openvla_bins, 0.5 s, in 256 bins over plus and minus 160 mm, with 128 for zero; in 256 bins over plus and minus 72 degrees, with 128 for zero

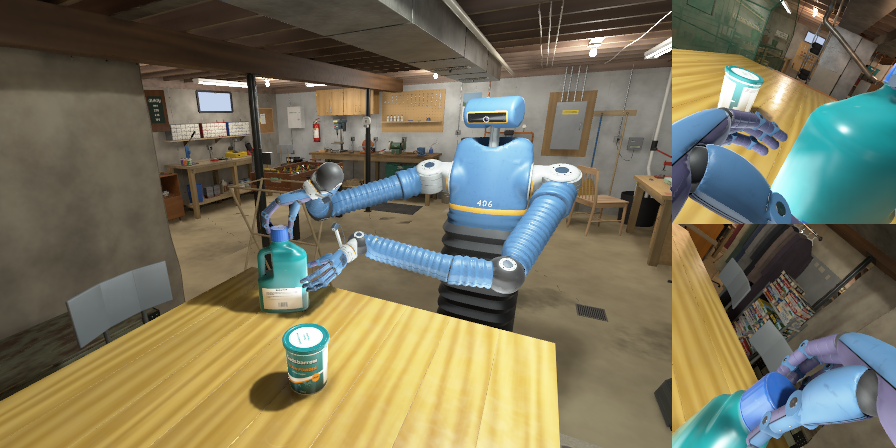R -173 25 1093, -29 92 25, -95 -24 -21, 56, tips 14 10 146, 23 81 142, 6 81 142, -11 73 137. L -104 167 1140, -91 41 0, -11 -24 96, 116, tips 15 27 139, 23 -111 143, 7 -111 142, -10 -111 138. Camera 1589, -3 -95 -30

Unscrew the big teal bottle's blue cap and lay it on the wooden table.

129 128 127 128 128 128 90 128 128 128 128 128 128 128 128 128 128 127 128 94 136 132 128 128 128 255 128 128 128 128 128 128 128 128 128 128 128 128
